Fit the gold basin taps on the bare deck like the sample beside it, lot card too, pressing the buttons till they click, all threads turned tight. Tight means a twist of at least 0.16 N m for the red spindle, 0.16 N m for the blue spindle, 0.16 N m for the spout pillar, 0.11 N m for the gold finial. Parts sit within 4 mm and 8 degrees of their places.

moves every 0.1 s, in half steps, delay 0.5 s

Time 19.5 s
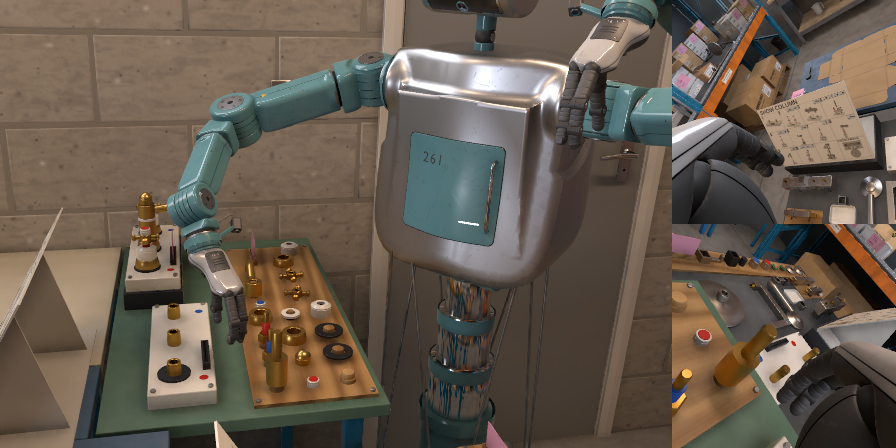C520 R457647527500600500553500415067t515506624i521587626m504587625e452573611 L580543467500600500561500579096t515512623i521394624m504394625e651541482

hold
hold
hold
Re507516508
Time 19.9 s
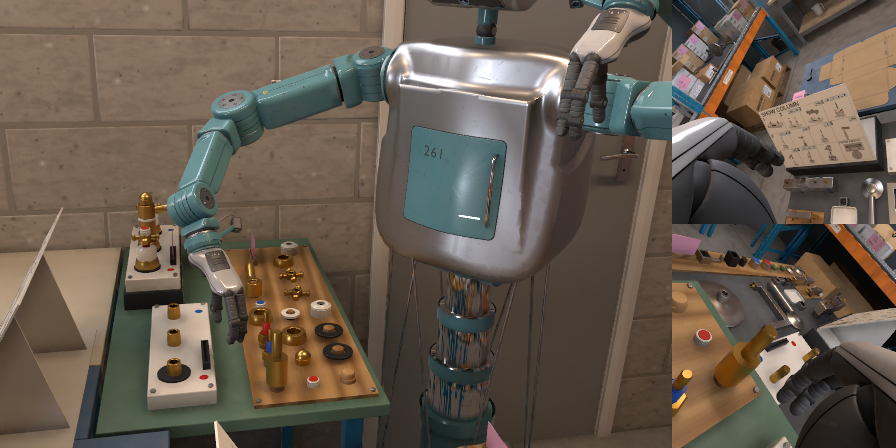C520 R457647527500600500553500415067t515506624i521587626m504587625e453572610 L580541467500600500561501579096t515512623i521394624m504394625e650539482

Re512534511
R500500500e515542511
Re516544510
Re519544507
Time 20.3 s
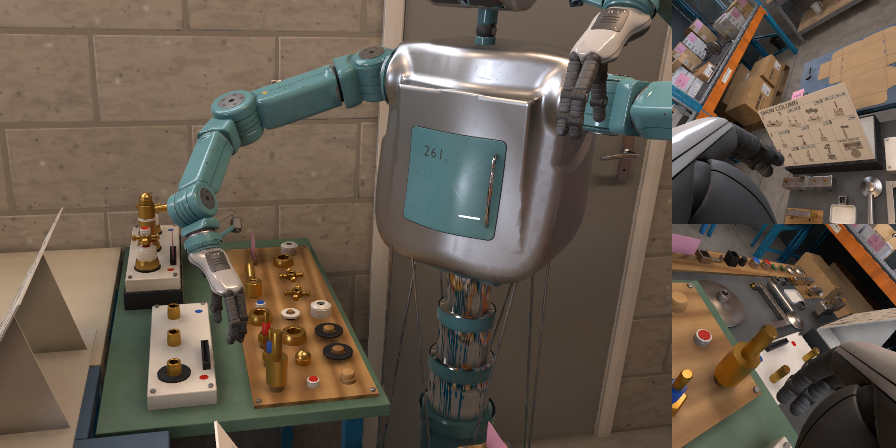C520 R457647527500600500553500415067t515506624i521587626m504587625e453572610 L580540467500600500561500579096t515512623i521394624m504394625e649539482

Re522544505
Re525544502
Re527544501
Re529544497
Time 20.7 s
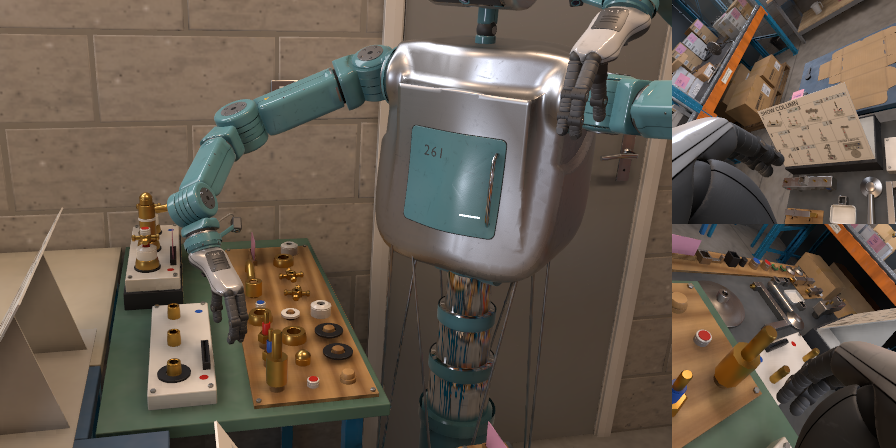C520 R457647527500600500553500415067t515506624i521587626m504587625e455578612 L580540467500600500561500579096t515512623i521394624m504394625e650539482

Re533544493
Re535542489
Re538540486
Re540540482
